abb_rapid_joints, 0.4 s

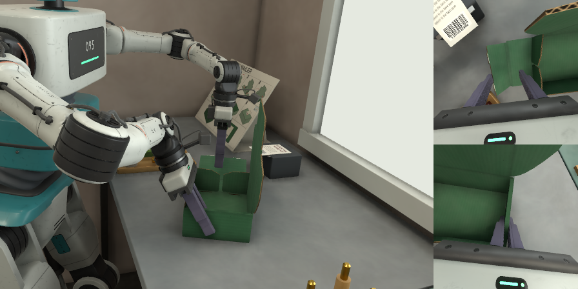R joints 78 34 -103 121 40 -79 93, 458 -102 30, 50 2 -87, 4 -100 0, 9. L joints 84 49 -92 105 85 -84 60, 449 220 70, 0 -1 -100, 6 -100 1, 72. Torso joints 356. Base. Camera 515 -913 536, -6 93 -35, 99 10 8
T_ROB_R: MoveAbsJ [77.6,34.4,-102.8,120.9,40.2,-78.9,93.1], vmax, fine, tool0;
T_ROB_R: g_MoveTo 8.8;
T_ROB_L: MoveAbsJ [84.3,48.5,-92.4,104.7,85.0,-84.0,59.8], vmax, fine, tool0;
T_ROB_L: g_MoveTo 71.7;
Set_torso [355.9];
Set_base [0.0,0.0,0.0];

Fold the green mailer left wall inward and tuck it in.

T_ROB_R: MoveAbsJ [76.7,34.0,-103.2,120.0,39.3,-77.8,93.6], vmax, fine, tool0;
T_ROB_R: g_MoveTo 0.2;
T_ROB_L: MoveAbsJ [85.0,46.3,-92.6,104.2,86.7,-82.4,60.8], vmax, fine, tool0;
T_ROB_L: g_MoveTo 66.1;
